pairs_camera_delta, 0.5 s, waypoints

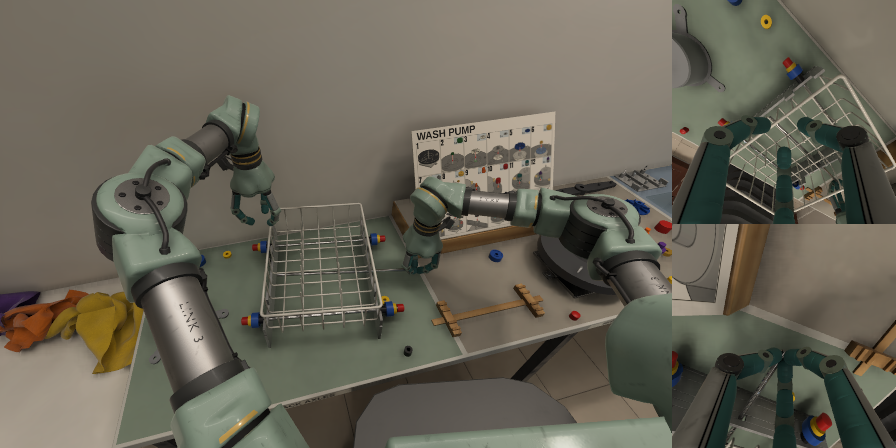R 211 116 834, 2 72 69, 9 69 -72, 2, tips 0 -11 145, 7 5 144, -6 5 144. L -176 -19 751, 3 72 69, 9 -69 72, 36, tips 0 26 147, 22 -13 146, -23 -13 146. Base. Camera 1571, -2 -72 -69

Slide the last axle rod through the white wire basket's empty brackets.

R: position x=-6 y=-3 z=-4 rotation rx=+0.2 ry=+1.8 rz=-1.8 grip=-2 thumb thumb_x=+0 thumb_y=+5 thumb_z=-3 index index_x=-7 index_y=-5 index_z=-4 middle middle_x=+6 middle_y=-5 middle_z=-4 | L: position x=+0 y=+0 z=+0 rotation rx=+0.0 ry=+0.0 rz=+0.0 grip=+1 thumb thumb_x=+0 thumb_y=+1 thumb_z=+0 index index_x=+0 index_y=+0 index_z=+0 middle middle_x=+0 middle_y=+0 middle_z=+0 | base forward=+0 left=+0 turn_left=+0.0
